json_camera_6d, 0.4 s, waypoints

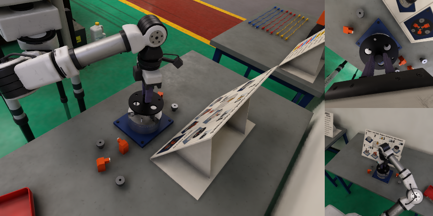R -52 -41 708, -11 70 70, 32 70 -64, 25. Base. Camera 1467, 12 -70 -71
{"arm": {"position": [-0.052, -0.041, 0.708], "rotation": [0.939, -0.157, 0.305, 0.324, 0.696, -0.641], "gripper": 0.025}, "base": [0.000, 0.000, 0.000]}

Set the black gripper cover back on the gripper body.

{"arm": {"position": [-0.055, -0.031, 0.714], "rotation": [0.939, -0.155, 0.306, 0.324, 0.696, -0.641], "gripper": 0.013}, "base": [0.000, 0.000, 0.000]}
